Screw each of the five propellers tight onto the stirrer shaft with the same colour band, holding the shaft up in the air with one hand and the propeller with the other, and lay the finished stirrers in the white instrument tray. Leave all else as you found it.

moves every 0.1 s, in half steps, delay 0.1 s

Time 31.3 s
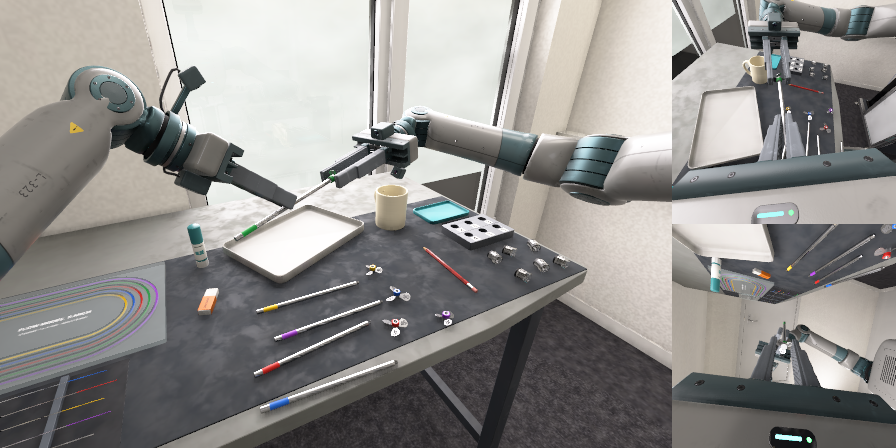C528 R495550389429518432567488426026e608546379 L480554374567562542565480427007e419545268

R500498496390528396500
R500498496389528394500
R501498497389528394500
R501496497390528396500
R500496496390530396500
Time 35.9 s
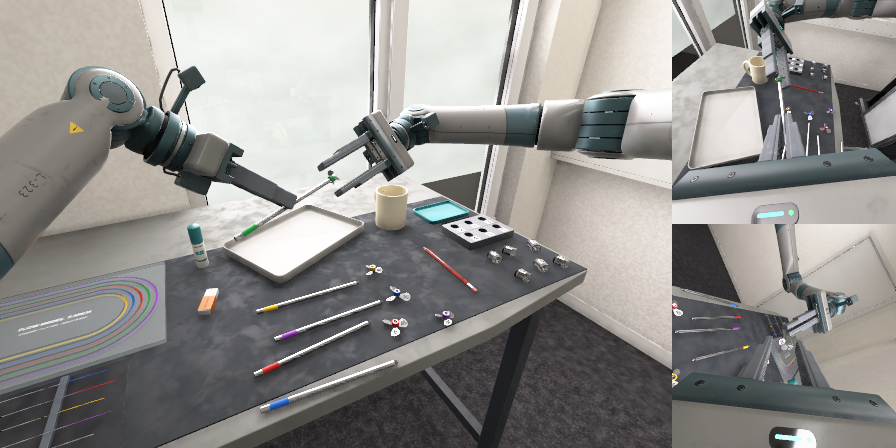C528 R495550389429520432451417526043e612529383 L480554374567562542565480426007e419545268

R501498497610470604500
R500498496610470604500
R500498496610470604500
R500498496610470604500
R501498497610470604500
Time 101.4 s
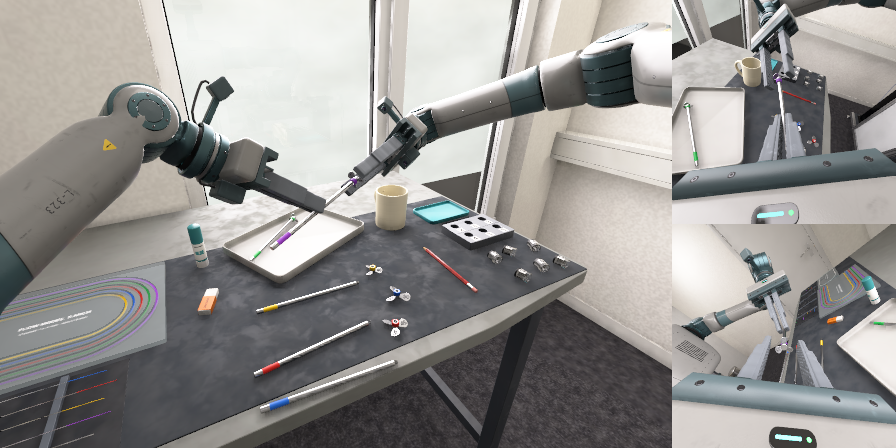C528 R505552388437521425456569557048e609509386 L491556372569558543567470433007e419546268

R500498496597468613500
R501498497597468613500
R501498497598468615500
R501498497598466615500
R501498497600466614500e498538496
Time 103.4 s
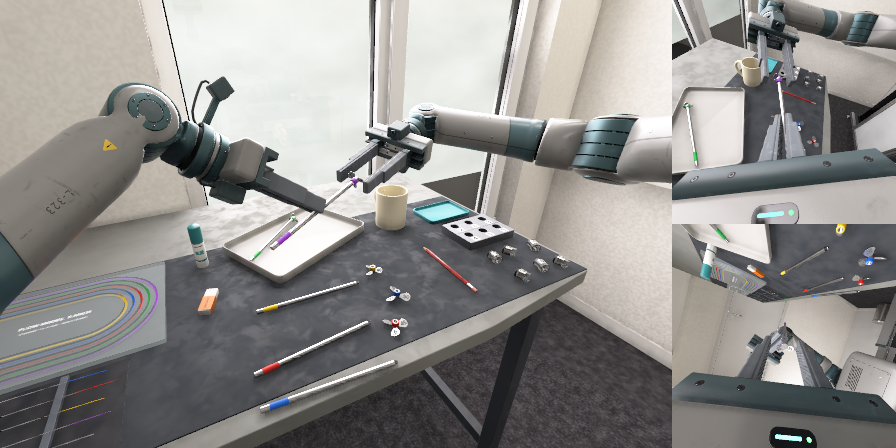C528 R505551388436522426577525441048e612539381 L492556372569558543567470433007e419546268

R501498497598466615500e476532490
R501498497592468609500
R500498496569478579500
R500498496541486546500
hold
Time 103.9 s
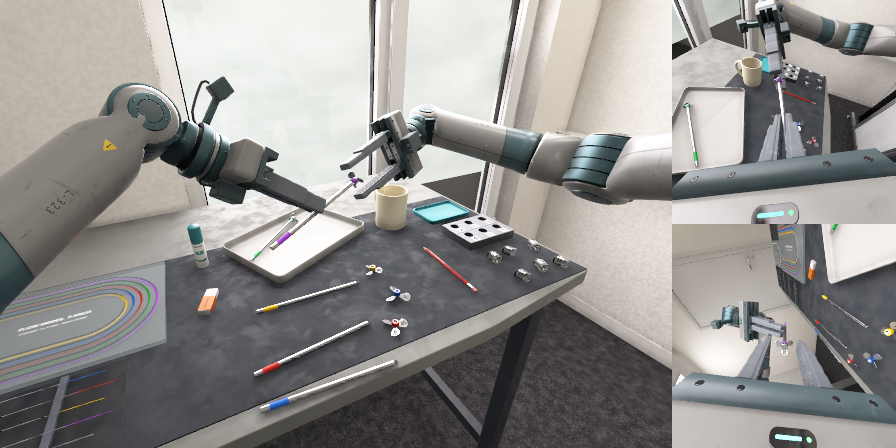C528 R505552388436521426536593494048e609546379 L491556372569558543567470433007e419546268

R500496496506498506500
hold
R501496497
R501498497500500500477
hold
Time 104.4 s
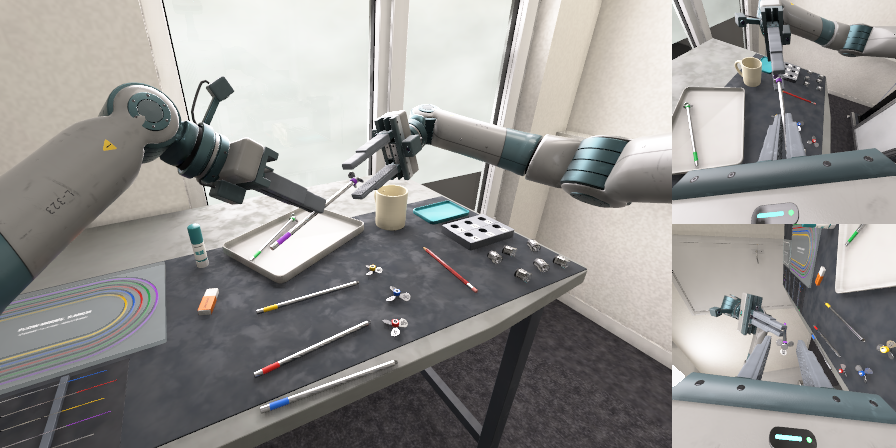C528 R505552388436521426529596502048e609546378 L491556372569558543567470433007e419546268

hold
hold
R498496496494502494500
R498496496470510466500
R498496496442520432500
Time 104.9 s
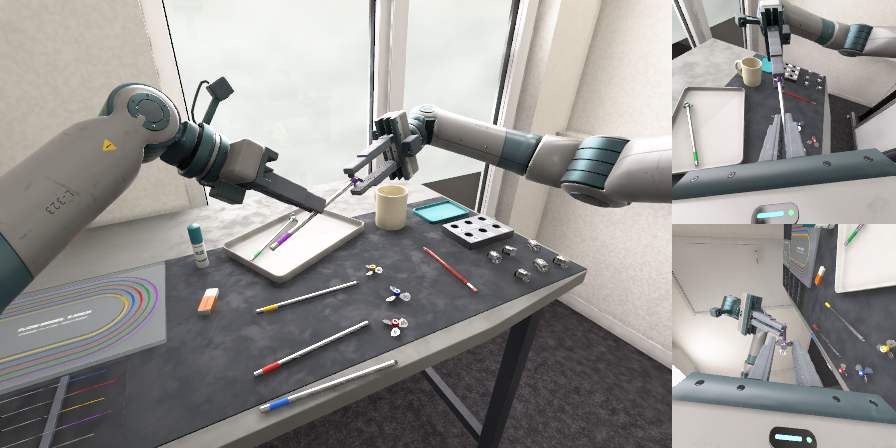C528 R505552388436521426530595501031e609546378 L491556372569558543567470433007e419546268

R500498496418526406500
R500498496407530394500
R500498496404532388500
R501498497403532387500e505460513
R500498496402532385500
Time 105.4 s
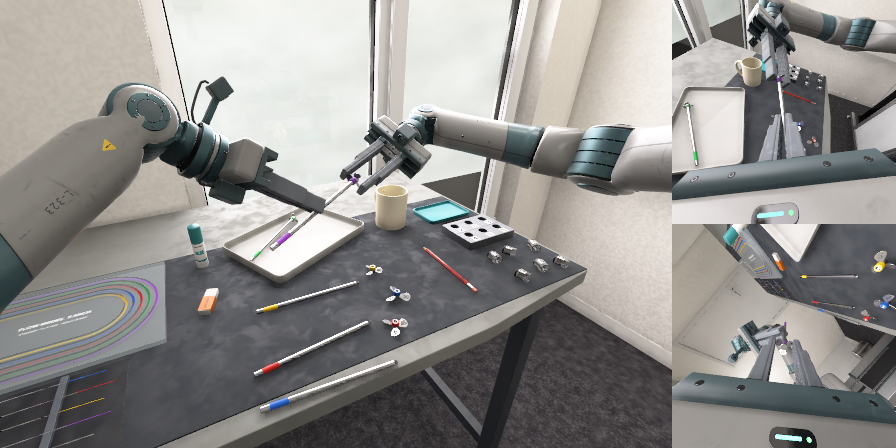C528 R505552388436521426573545449031e611542380 L491556372569558543567469433007e419546268

R500498496400532386500
R500498496400532386500
R500498496400532386500
R500498496402530385500e492458511
R500498496402530385500
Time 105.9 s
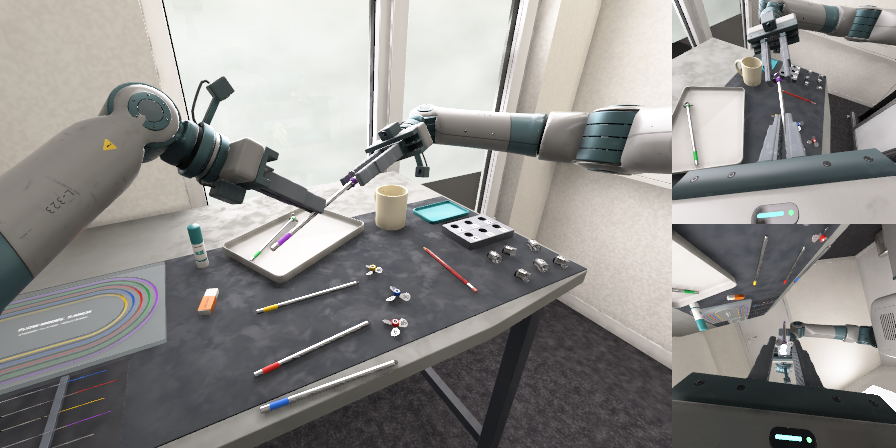C528 R505552388436521426556448436031e613535382 L491556372569558543567469433007e419546268

R500498496400530386500
R500498496400532386500
R499496498400532386500
R499496498402532385500e489460509
R500496496403532387500
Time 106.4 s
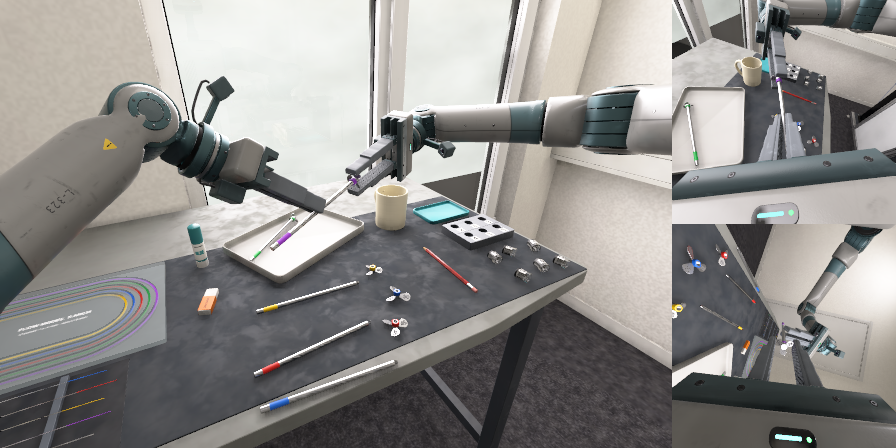C528 R505552388437521425483402487031e613527384 L491556372569558543567469433007e419546268

R500496496403532387500
R500498496402532385500
R499498498402532385500e482458505
R499498498402532385500
R500498496402532385500
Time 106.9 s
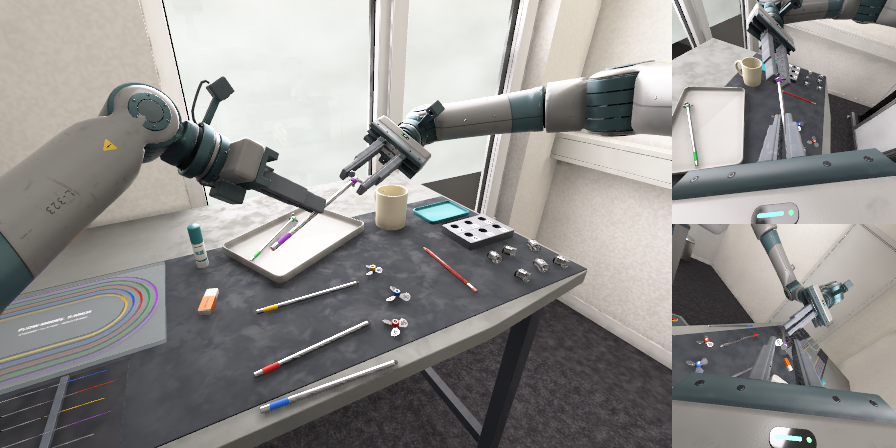C528 R505552388436520426426455550030e613519385 L491556372569558543567469433007e419546268

R500498496402532385500
R500498496402532385500
R500498496400530386500e473460506
R500496496400530386500
R500496496400530386500
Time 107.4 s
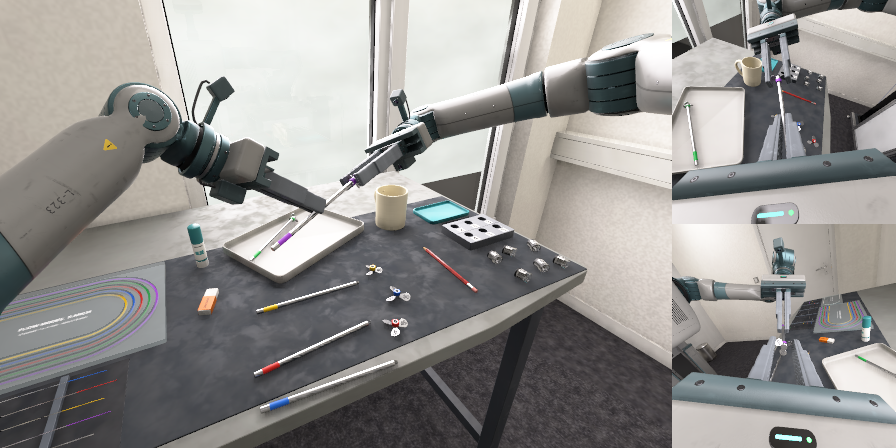C528 R505552388436521426444552564031e611511386 L492556372569558543568469433007e419546267

R501494497400530386500
R502496495400530386500
R500496496404530393500
R500496496430522422500e467474502
hold
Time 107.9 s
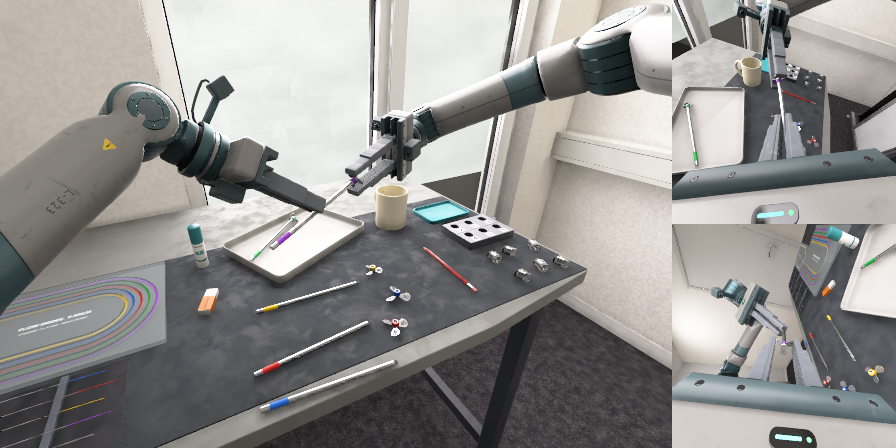C528 R505552388436521426516598515031e607503386 L491556372569558543567470433007e419547268

R498496496483506482500
R500498496
hold
R501496497498500501500
hold
hold
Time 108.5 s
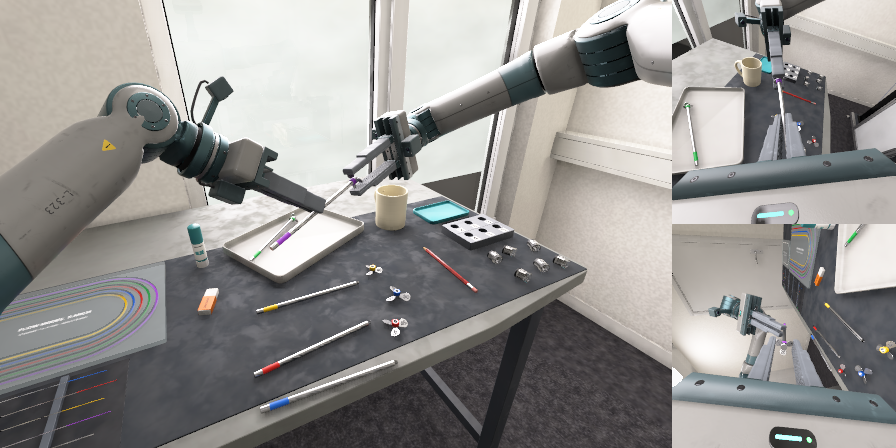C528 R505552388436521426529596503031e605499386 L491556372569558543567469433007e419546268

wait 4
R500496496
hold
hold
R500496496498500501517
hold
hold
hold
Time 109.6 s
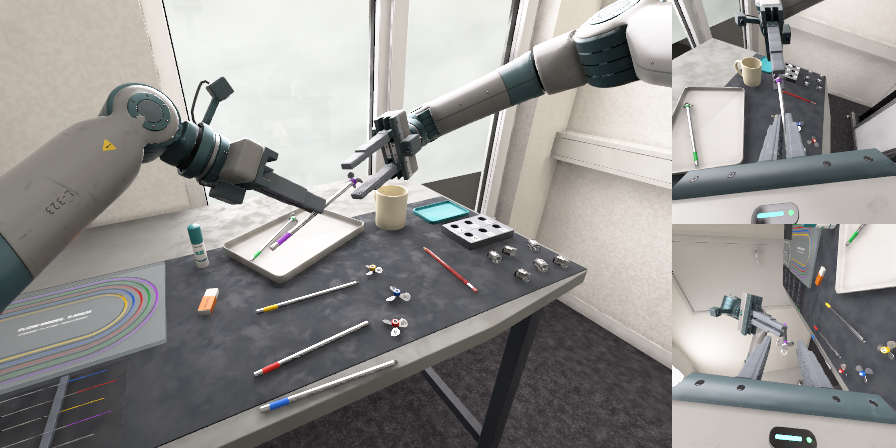C528 R505551388436521426529596502048e605500386 L491556372569558543567469433007e419546268

R501498497506498506500
R501498497530490534500
R501498497560480567500
R500498496582474594500
R500498496594470608500
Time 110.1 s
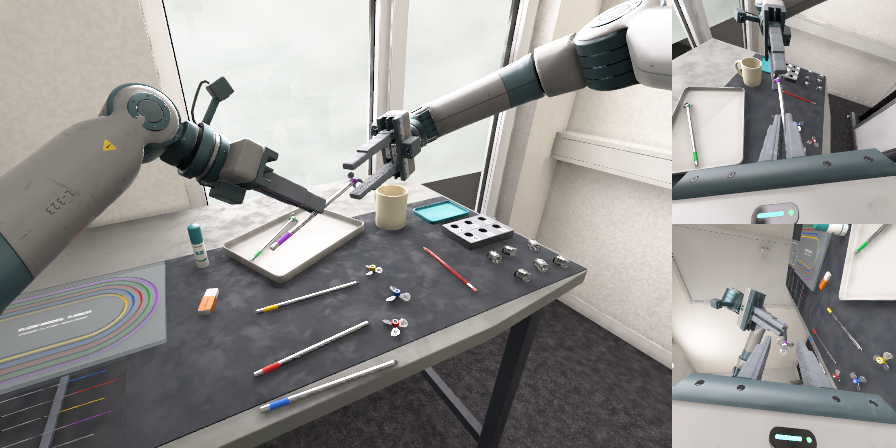C528 R505551388437521426515598515048e606501386 L491556372569558543567470433007e419546268

R500498496596468612500
R499496498599468612500
R499498498600468614500e504544500
R499498498600468614500
R501498497600468614500
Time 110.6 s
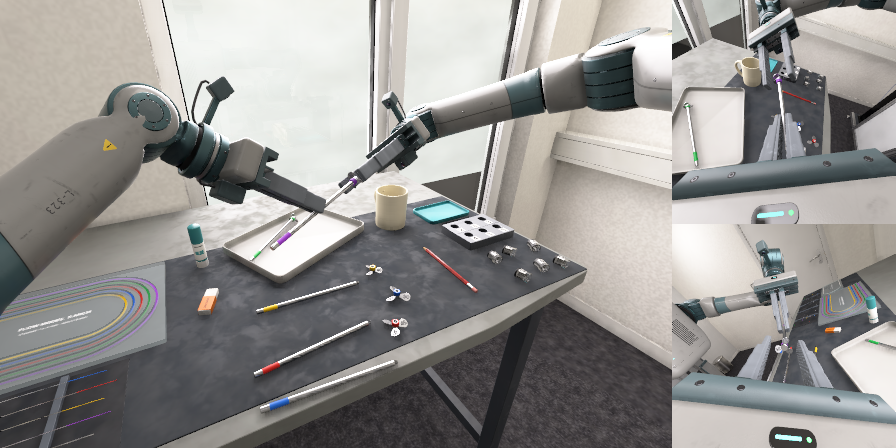C528 R505551388437521425444553563048e610510386 L491556372569558543567470433007e419546268

R501496497600468614500
R501498497600466614500e500540496
R501498497600466614500
R499498498599466612500
R500498496597468613500
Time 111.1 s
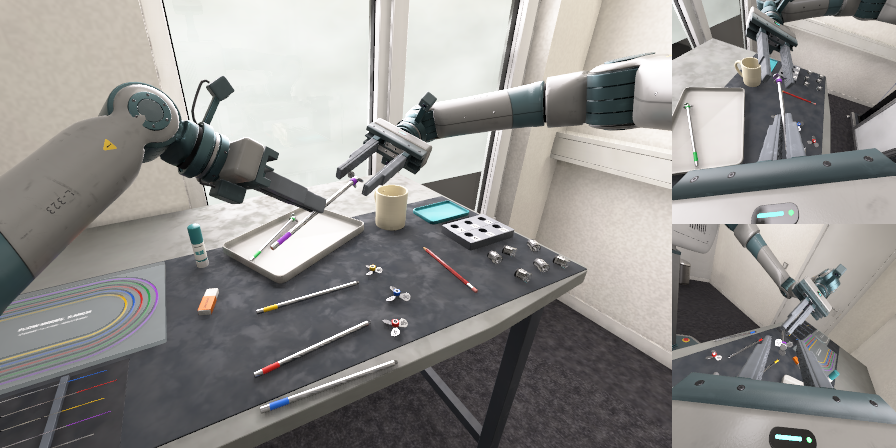C528 R505551388437522426426455550048e612517385 L492556372569558543567470433007e419546268

R500498496597468613500
R500498496598468615500e497540495
R501498497600468614500
R499498498600468614500
R499496498600466614500
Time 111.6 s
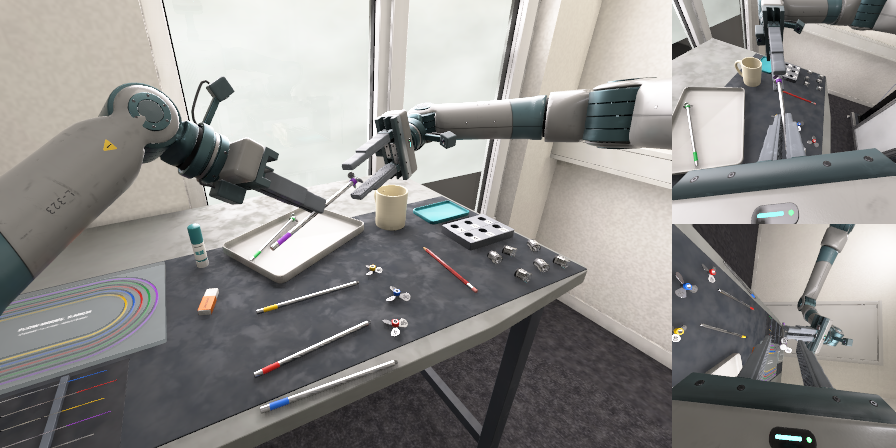C528 R505552388436522426482403487048e614525384 L492556372569558543567470433007e419546268

R498496496600466614500
R498498496600466614500
R500498496598466615500e486538492
R501498497598466615500
R501496497597466613500
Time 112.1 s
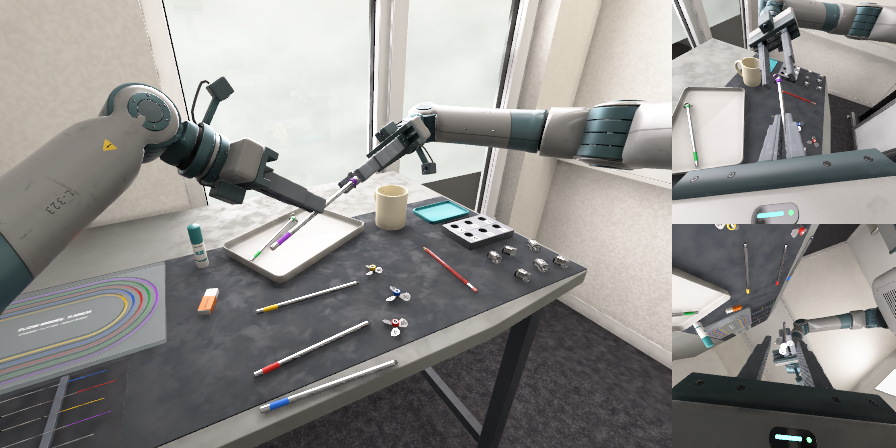C528 R505551388436522426556447436048e613533382 L491556372569558543567470433007e419546268

R501498497599468612500
R500498496599468612500
R500498496600468614500
R500498496600466614500e476536490
R499498498600466614500
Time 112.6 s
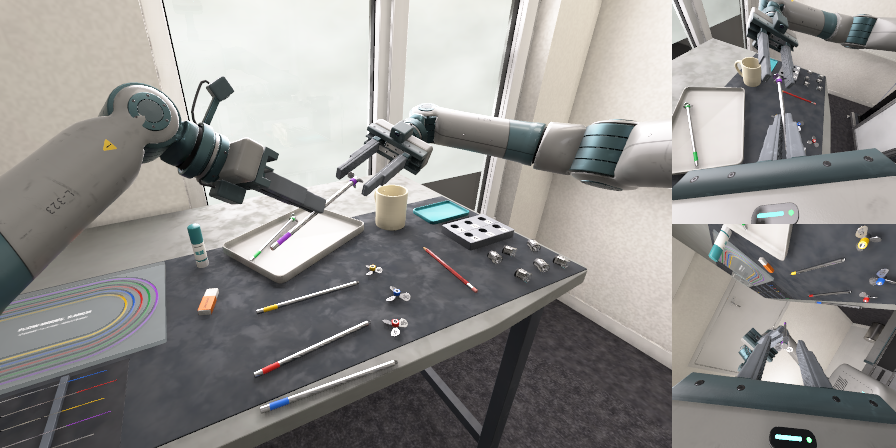C528 R505551388436521426574544449048e612541380 L491556372569558543567470433007e419546268

R498498496594468608500
R498498496569476579500
R500498496540486547500
hold
R501496497
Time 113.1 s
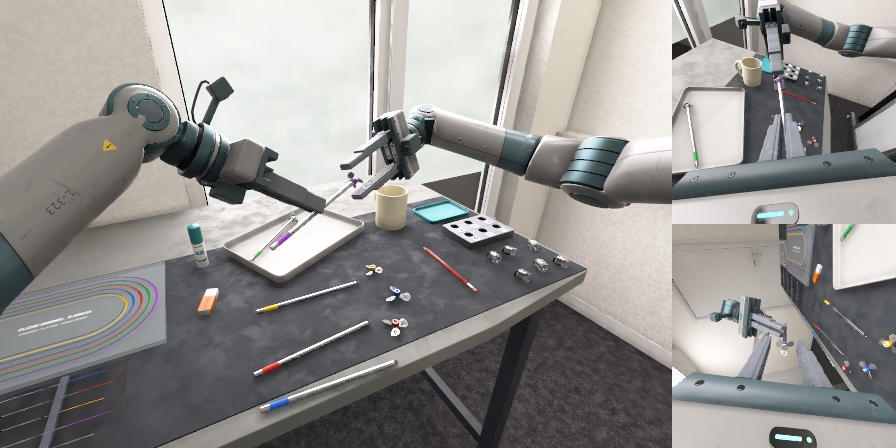C528 R505552388436521426531595500048e608547378 L491556372569558543567470433007e419546268

hold
hold
R503498496502500499500
R503500496502500499477
hold
R503500496502500499500
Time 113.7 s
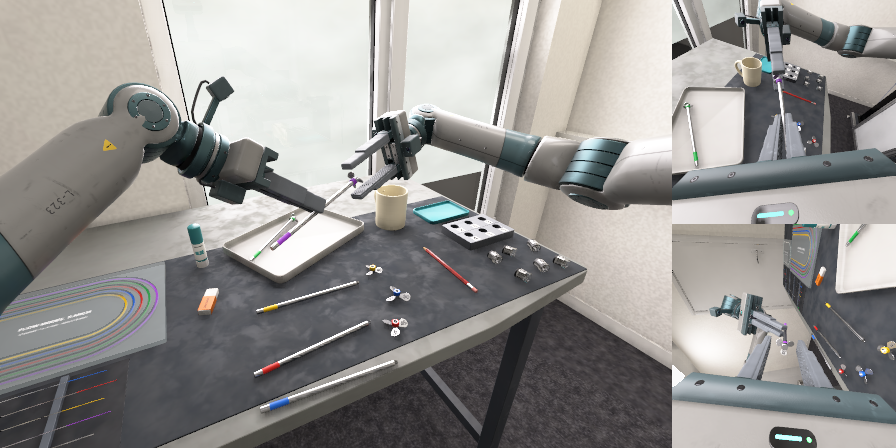C528 R505551388436521426529596503039e608547378 L491556372569558543567470433007e419546268

hold
R501498497496502493500
R501498497472510465500
R500498496445518434500
R500498496422526408500e504468511
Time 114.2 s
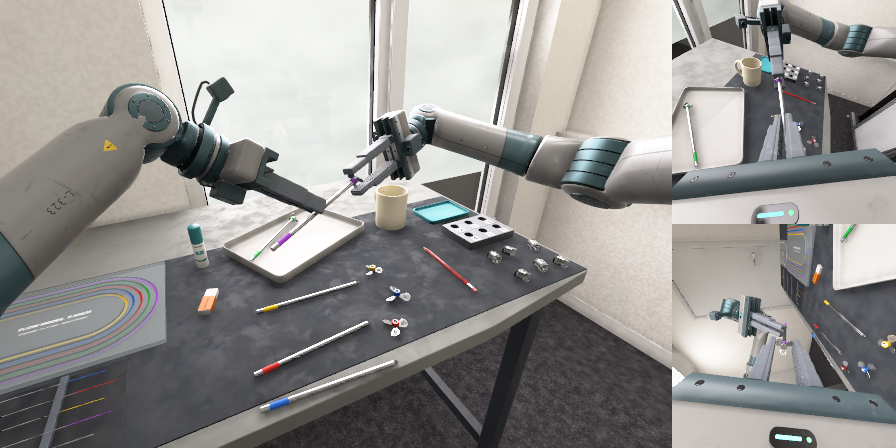C528 R505552388436521426537593495031e609547378 L492556372569558543567469432007e419546268

R500498496411528396500
R500498496408530391500
R501498497408530391500
R501498497407530389500e502458512
R500498496405530390500
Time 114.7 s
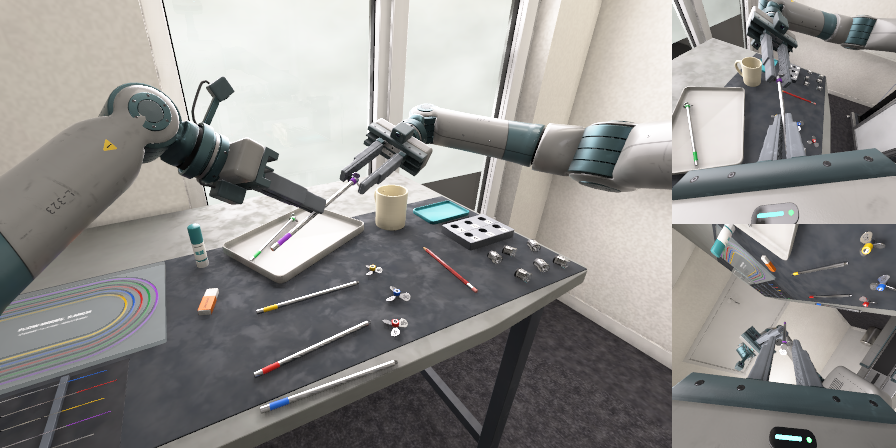C528 R505552388436521426576531443031e611541380 L492556372569558543567469433007e419546268

R500498496405532390500
R500498496405530390500
R500498496405530390500
R500498496405530390500
R500498496405530390500e496458509
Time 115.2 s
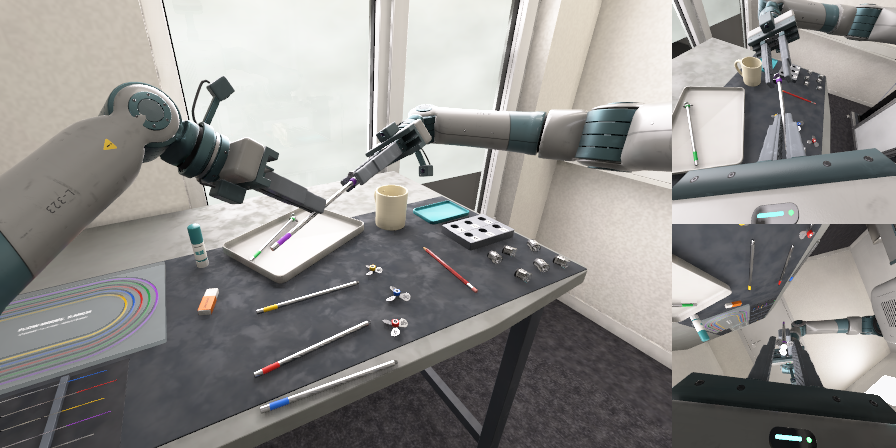C528 R505552388436521426550438440031e613534382 L491556372569558543567469433007e419546268

R501496497405532390500
R501496497405532390500
R501496497405532390500
R500498496405530390500
R500498496405530390500
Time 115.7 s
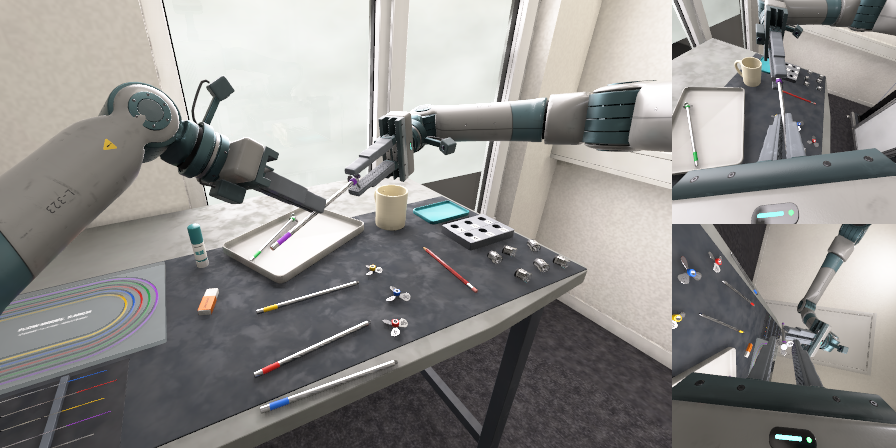C528 R505552388436521426477403493030e614526384 L492556372569558543567469433007e419546268

R500498496405532390500
R500498496407532389500e488462507
R501496497407532389500
R501496497405530390500
R501498497405530390500e479460507
